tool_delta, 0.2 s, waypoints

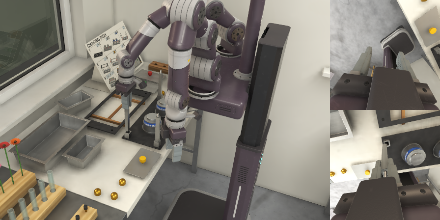R -133 885 1362, 0 100 1, 38 -1 92, 16. L 62 841 1000, -1 100 0, -31 0 95, 60. Base. Camera 1861, 2 55 83, 100 -4 0

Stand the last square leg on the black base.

R504504501500500500493 L500506498501500500500 B501499500
